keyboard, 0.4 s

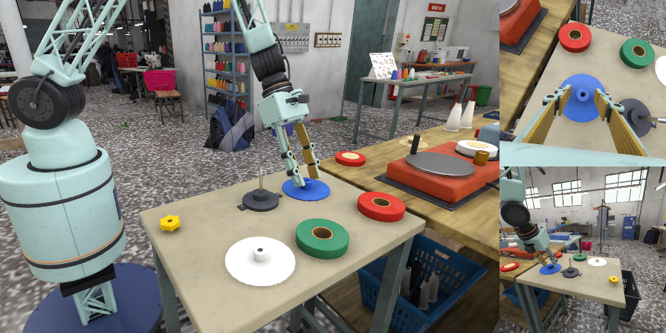R 160 356 749, 32 88 -36, -74 -1 -67, 62. Camera 402, 0 40 92, 100 0 0

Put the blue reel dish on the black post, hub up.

> d1 f8 s2 x37
